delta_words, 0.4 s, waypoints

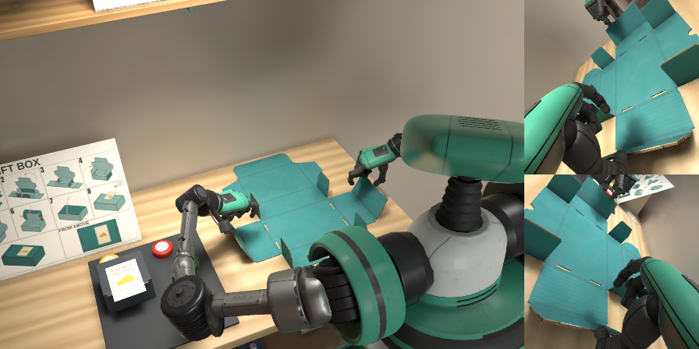R 264 972 1194, -21 97 9, -97 -20 -14, 38, tips 15 11 116, 15 86 118, 6 44 75, -10 40 67, -21 39 60. L -96 972 1038, 7 97 22, -77 20 -60, 37, tips 15 -13 116, 15 -86 119, 6 -44 74, -10 -40 66, -21 -39 59. Base. Camera 1912, -2 61 79, 100 4 0

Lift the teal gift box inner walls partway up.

R right 17 down 4 away 7 tipnear 1 tipleft 1 open 1t504500501i500500500m500500500r499500500l500500499 L left 17 down 6 near 7 tipright 2 open 1t504502501m500500500r500501500l500500500
